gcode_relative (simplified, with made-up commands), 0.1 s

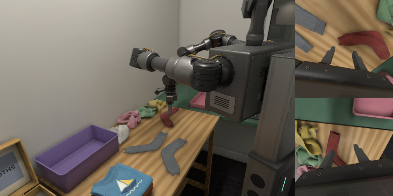R 599 -112 162, 0 0 -100, -72 -69 0, 61. L 479 91 116, 2 -1 -100, 75 -66 2, 54. Base. Camera -406 811 662, 79 -49 -37, -54 -84 -4

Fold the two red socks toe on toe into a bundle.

T2 G91 G1 X-0.7 Y0.2 Z-12.0 A-0.3 B-0.6 C2.9 S51.4
